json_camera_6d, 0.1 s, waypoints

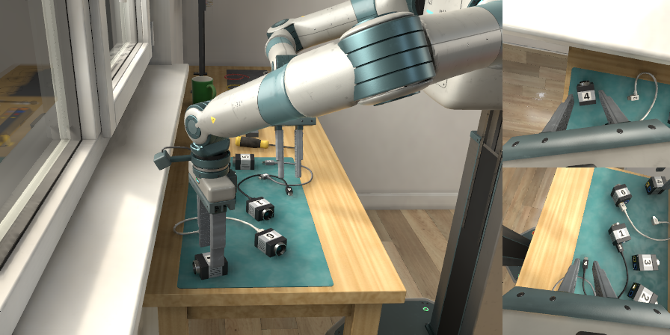R 96 14 1301, 2 100 2, -99 2 -13, 31. L -76 157 990, -3 91 42, -37 -40 84, 62. Base. Camera 611, 3 -91 -42
{"right": {"position": [0.096, 0.014, 1.301], "rotation": [0.128, 0.014, -0.992, -0.992, 0.023, -0.127], "gripper": 0.031}, "left": {"position": [-0.076, 0.157, 0.990], "rotation": [-0.928, 0.134, -0.348, -0.372, -0.402, 0.837], "gripper": 0.062}, "base": [0.000, 0.000, 0.000]}

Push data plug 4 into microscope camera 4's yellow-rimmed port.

{"right": {"position": [0.096, 0.045, 1.316], "rotation": [0.132, 0.014, -0.991, -0.991, 0.024, -0.132], "gripper": 0.031}, "left": {"position": [-0.078, 0.188, 1.006], "rotation": [-0.929, 0.132, -0.346, -0.369, -0.405, 0.836], "gripper": 0.062}, "base": [0.001, 0.000, -0.001]}
